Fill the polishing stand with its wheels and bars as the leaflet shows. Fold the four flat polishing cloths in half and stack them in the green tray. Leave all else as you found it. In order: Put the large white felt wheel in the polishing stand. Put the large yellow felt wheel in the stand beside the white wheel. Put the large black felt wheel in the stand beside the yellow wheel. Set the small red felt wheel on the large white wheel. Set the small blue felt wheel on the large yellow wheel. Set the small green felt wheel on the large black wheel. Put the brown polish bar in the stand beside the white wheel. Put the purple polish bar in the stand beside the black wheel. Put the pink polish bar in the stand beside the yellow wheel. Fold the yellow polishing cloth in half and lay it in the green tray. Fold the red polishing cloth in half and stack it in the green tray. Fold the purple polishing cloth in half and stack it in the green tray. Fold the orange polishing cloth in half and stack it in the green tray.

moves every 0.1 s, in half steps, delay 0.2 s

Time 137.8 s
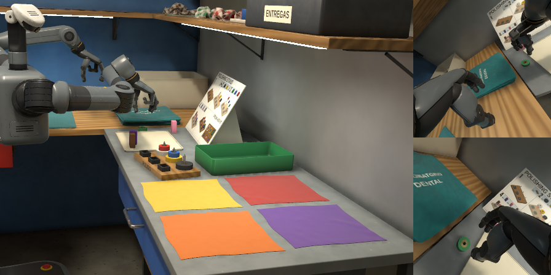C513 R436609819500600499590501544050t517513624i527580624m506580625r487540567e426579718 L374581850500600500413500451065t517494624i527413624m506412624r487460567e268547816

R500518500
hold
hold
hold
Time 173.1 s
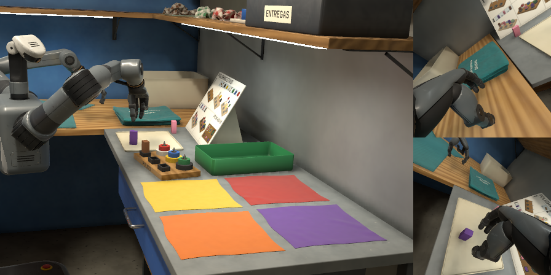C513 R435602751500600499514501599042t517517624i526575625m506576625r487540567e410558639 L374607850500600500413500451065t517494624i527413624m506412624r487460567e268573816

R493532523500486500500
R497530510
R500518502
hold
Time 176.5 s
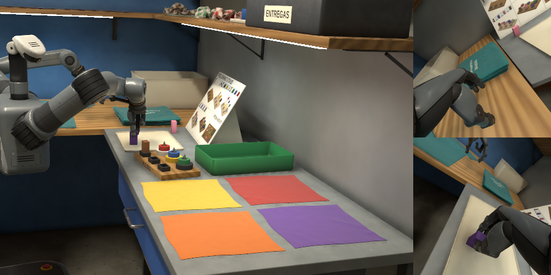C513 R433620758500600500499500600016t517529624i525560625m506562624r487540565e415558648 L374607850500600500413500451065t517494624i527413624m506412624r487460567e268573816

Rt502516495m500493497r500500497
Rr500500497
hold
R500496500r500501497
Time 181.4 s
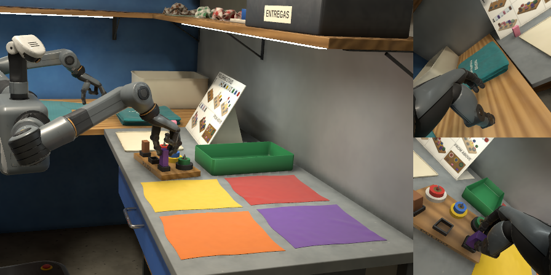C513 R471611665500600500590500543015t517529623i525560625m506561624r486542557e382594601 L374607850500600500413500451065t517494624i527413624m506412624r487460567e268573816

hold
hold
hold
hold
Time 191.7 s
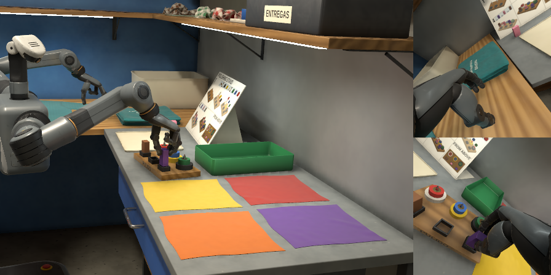C513 R471611666500600499591500542015t516529624i525560625m506561624r486542557e383595601 L374607850500600500413500451065t517494624i527413624m506412624r487460567e268573816

R502500500
R504498498
R502498496
R502500498
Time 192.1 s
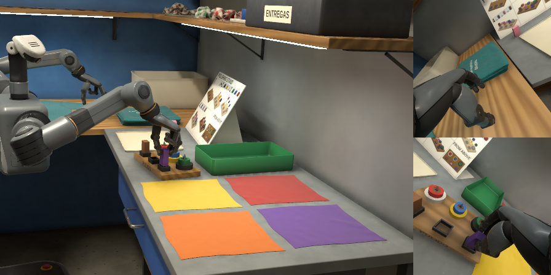C513 R471611666500600499591501542015t517529624i525560625m506561625r486542557e383594601 L374607850500600500413500451065t517494624i527413624m506412624r487460567e268573816

R500502500
R500502500
R500504500
R500504500
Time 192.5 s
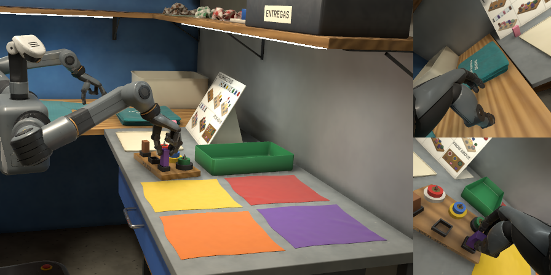C513 R471611665500600499591501542015t517529624i525560625m506561625r486542557e384594601 L374607850500600500413500451065t517494624i527413624m506412624r487460567e268573816

R500504500
hold
R500504500
hold
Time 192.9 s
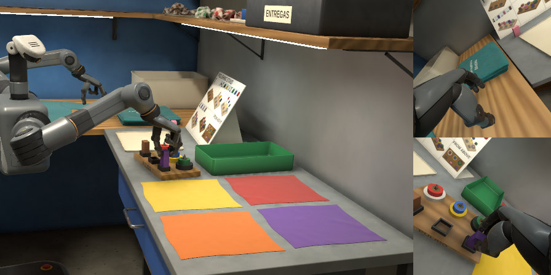C513 R471612665500600499591501542015t517529624i525560625m506561625r486542557e383595601 L374607850500600500413500451065t517494624i527413624m506412624r487460567e268573816

R500504500
hold
R500504502
hold
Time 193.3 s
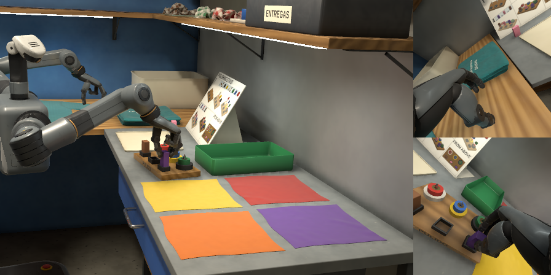C513 R471613665500600499591501542015t517529624i525560625m506561625r486542557e383595601 L374607850500600500413500451065t517494624i527413624m506412624r487460567e268573816

R500504500
hold
R502504500
R502504500
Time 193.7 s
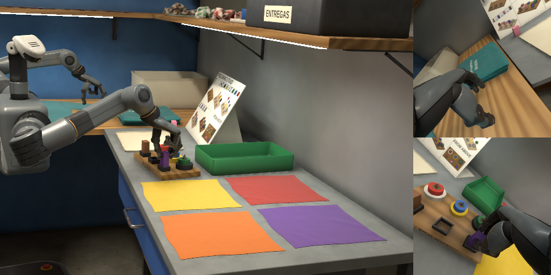C513 R471614665500600499591501542015t517529624i525560625m506561625r486542557e383595601 L374607850500600500413500451065t517494624i527413624m506412624r487460567e268573816

R500504500
hold
R500504500t503517495
hold
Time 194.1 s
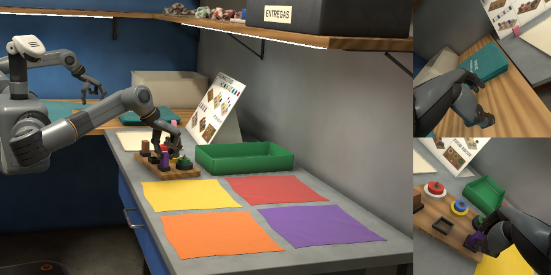C513 R471615665500600499591501542015t517529624i525560625m506561624r486542557e383595601 L374607850500600500413500451065t517494624i527413624m506412624r487460567e268573816

R500502500
R500504500
hold
R502504500
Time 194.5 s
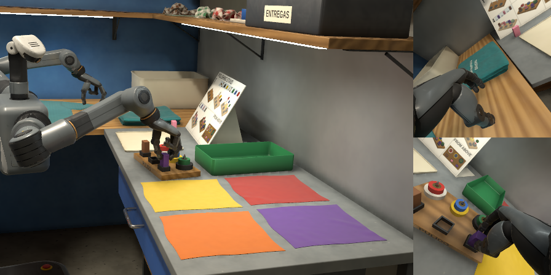C513 R471615665500600499591500542015t517529624i525560625m506561624r486542557e382595601 L374607850500600500413500451065t517494624i527413624m506412624r487460567e268573816

R502506500
hold
R500504500
hold
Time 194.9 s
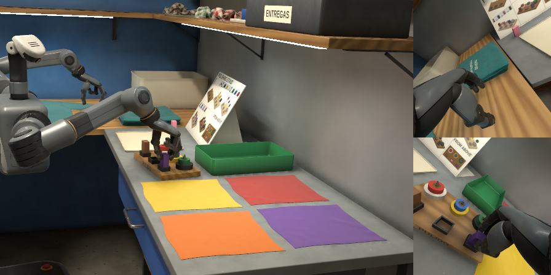C513 R471615665500600499591500542015t517529624i525560625m506561624r486542557e382596601 L374607850500600500413500451065t517494624i527413624m506412624r487460567e268573816

hold
R500500500
hold
hold
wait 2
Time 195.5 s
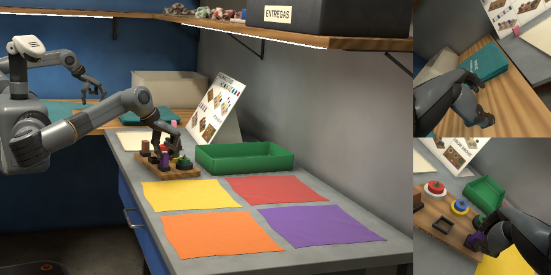C513 R471615665500600499591501542015t517529624i525560625m506561624r486542557e382596601 L374607850500600500413500451065t517494624i527413624m506412624r487460567e268573816

Rt502513496i499492497m500496498
Rt501505499i500497499m500498499
Rt500499500i500501500m500501500
Rt500499500i500501500m500501500
Rt500499500i500502500m500502500
Rt500498500i500502500m500503500
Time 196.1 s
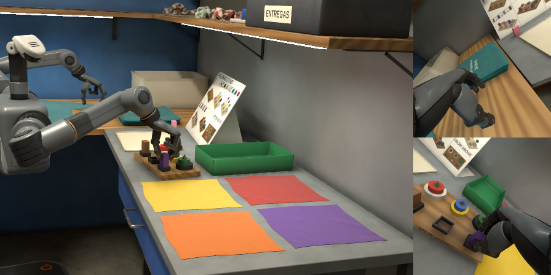C513 R471615665500600499591501542018t517527624i525561625m506562625r486542557e382596601 L374607850500600500413500451065t517494624i527413624m506412624r487460567e268573816

Rt500496500i501506500m500505500r500500501
Rt500490500i501512500m500510500r500499505
Rt500490500i501513500m500511500r500498506
Rt500494500m500508500r500498507
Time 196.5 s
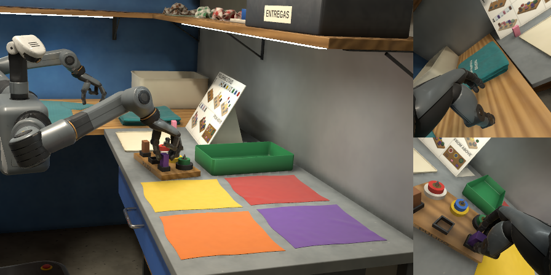C513 R471615665500600499591501542025t517525624i525565625m506566625r486542557e382596601 L374607850500600500413500451065t517494624i527413624m506412624r487460567e268573816

Ri500504499r500499505
Rr500500504
Rt500501500
hold
